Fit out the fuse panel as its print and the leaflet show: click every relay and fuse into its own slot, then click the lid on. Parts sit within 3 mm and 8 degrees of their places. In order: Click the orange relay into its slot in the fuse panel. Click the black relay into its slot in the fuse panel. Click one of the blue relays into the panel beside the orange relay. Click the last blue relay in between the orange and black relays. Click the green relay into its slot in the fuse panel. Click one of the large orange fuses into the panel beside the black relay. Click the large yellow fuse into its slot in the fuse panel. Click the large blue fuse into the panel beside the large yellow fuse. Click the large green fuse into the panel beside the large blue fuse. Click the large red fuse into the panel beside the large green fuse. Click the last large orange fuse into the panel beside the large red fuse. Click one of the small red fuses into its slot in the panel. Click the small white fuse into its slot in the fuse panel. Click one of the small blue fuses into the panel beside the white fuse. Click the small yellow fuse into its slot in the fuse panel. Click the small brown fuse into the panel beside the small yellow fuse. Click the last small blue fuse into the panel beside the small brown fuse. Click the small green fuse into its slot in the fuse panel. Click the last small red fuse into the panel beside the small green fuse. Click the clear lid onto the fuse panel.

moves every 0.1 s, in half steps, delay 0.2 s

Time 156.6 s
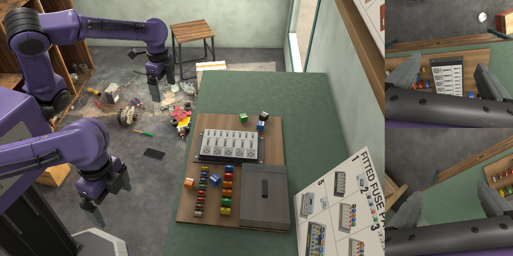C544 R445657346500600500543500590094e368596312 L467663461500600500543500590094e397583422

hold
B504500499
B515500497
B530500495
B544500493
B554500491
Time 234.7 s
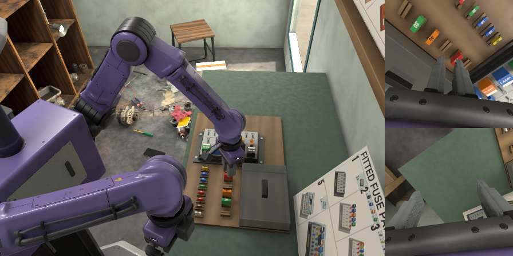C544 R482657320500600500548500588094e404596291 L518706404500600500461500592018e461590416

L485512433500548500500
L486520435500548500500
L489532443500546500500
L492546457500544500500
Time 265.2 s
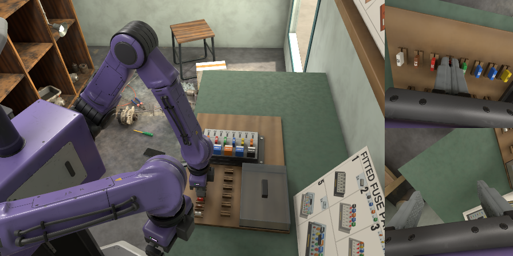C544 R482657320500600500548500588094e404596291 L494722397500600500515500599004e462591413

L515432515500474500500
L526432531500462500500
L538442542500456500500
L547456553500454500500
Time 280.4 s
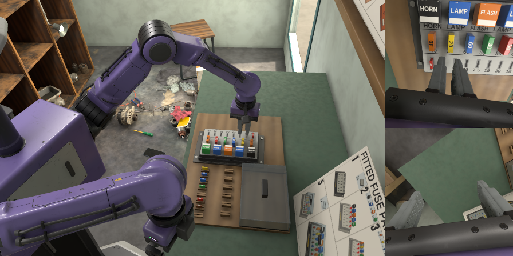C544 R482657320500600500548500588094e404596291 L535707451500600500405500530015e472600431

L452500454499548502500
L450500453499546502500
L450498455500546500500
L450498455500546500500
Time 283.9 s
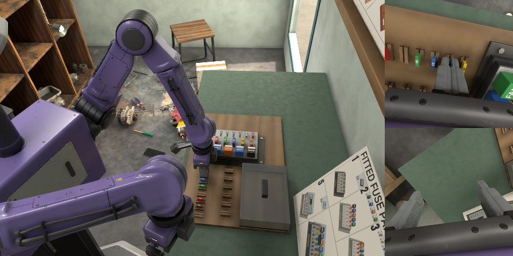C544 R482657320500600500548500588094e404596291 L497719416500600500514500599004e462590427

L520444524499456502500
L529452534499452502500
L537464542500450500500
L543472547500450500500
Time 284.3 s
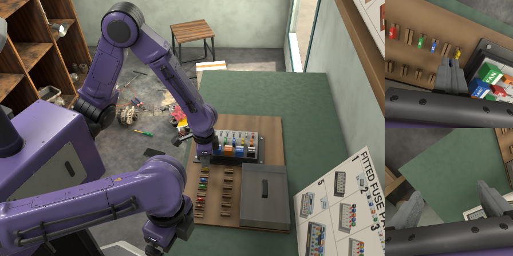C544 R482657320500600500548500588094e404596291 L499709418500600500494500600004e454585428

L544480549500450500500
L546484550500450500500
L546490550500450500500
L546494550501450498500
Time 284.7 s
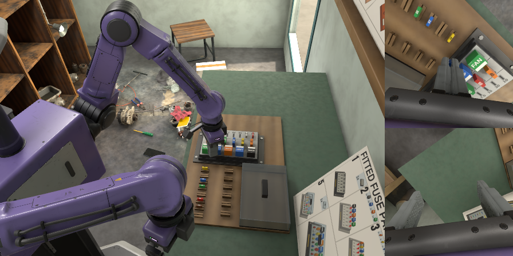C544 R482657320500600500548500588094e404596291 L506705426500600499465501594004e453585429

L545496552501450498500
L545498552502452501500
L545500552500452500500e529520508
L545500552500452500500e531522509
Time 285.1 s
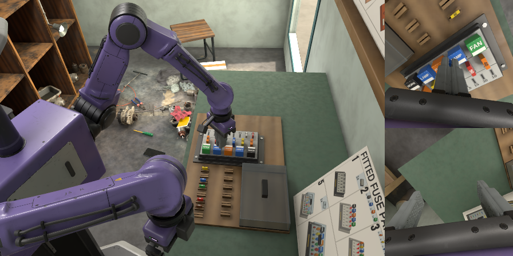C544 R482657320500600500548500588094e404596291 L514704435500600499439501579004e457587429

L548500551501450498500e531522509
L547500553501450498500
L546504550501450498500
L545510552500450500500
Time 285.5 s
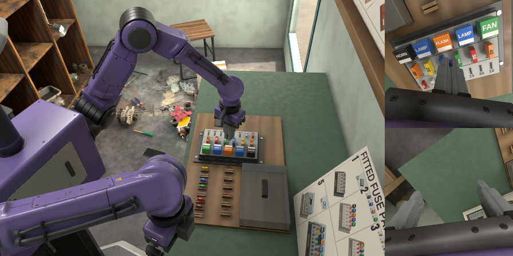C544 R482657320500600500548500588094e404596291 L521704442500600499422500562004e462590430

L542518548502450501500
L540528543502452501500
L528536531501460498500
L516540518501472498500
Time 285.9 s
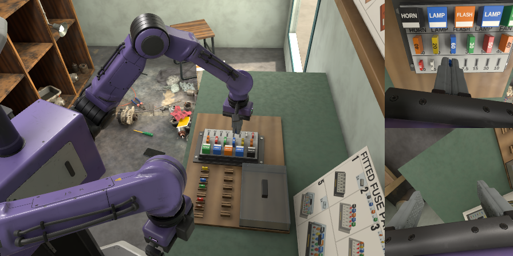C544 R482657320500600500548500588094e404596291 L530705452500600500406500533004e468596431

L506532507501484498500
L502522501
L500514500
L500512500
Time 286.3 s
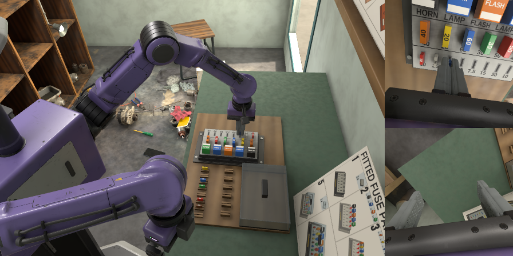C544 R482657320500600500548500588094e404596291 L533712455500600500401500517004e473601432

L500514500
L500516500
hold
hold
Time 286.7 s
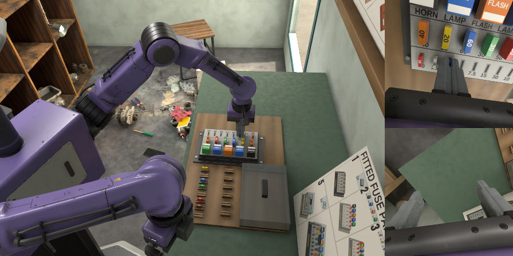C544 R482657320500600500548500588094e404595291 L532713455500600500401500517004e474602432

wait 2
L500518500
L500524500
L500524500
hold
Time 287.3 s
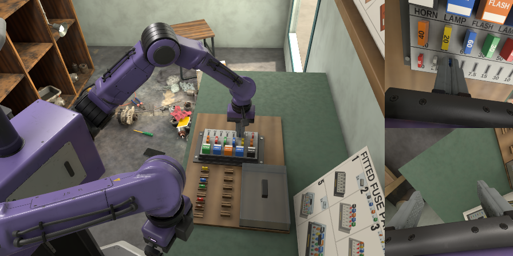C544 R482657320500600500548500588094e404596291 L532713455501600500401500517004e475603432

hold
hold
L502508501
L502500501
L502498501
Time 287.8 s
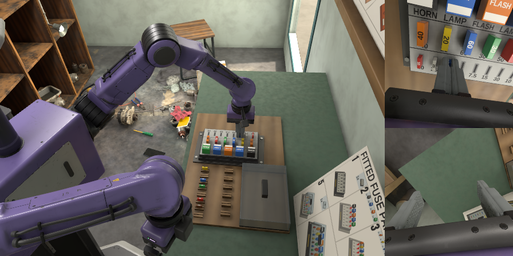C544 R482657320500600500548500588094e404596291 L532714455501600500401501517004e475603432

hold
hold
hold
L500498500501500498511
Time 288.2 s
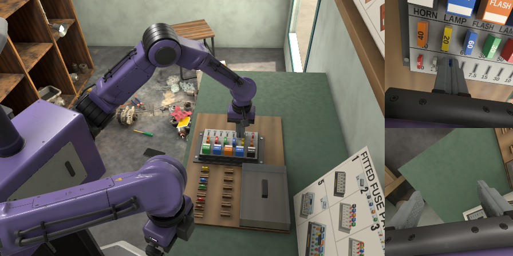C544 R482657320500600500548500588094e404596291 L532714455500600500401500517004e475603432

hold
L500498500500500500500
hold
L500488500500502500500
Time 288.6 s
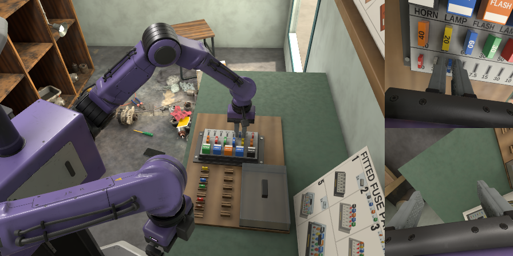C544 R482657320500600500548500588094e404596291 L533714455500600500401500517015e475603432

L498470499500506500500
L493454495500514500500
L485448485500528500500
L473456476500538500500
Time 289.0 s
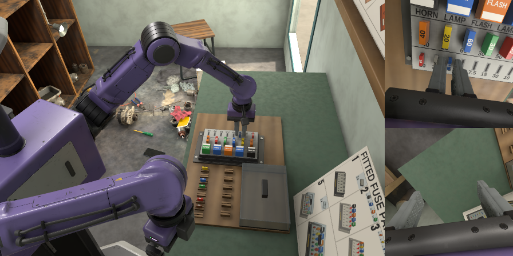C544 R482657320500600500548500588094e404596291 L533711455500600500402500519015e474602432

L465468465500544500500
L460480461499546502500
L456488460499548502500
L456494460499548502500
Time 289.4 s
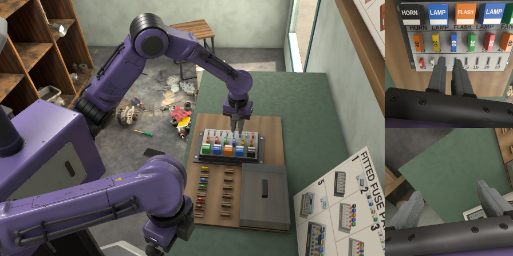C544 R482657320500600500548500588094e404596291 L528704451501600500408501539015e468595431

L455496457500546500500
L455498457500546500500
L455500457500546500500
L455500457499548502500
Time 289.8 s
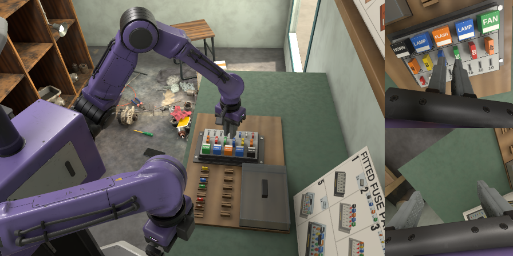C544 R482657320500600500548500588094e404596291 L521703444500600500422500563015e462591431

L455502457499548502500
L455502457500546500500
L455506457500546500500
L455508457500546500500
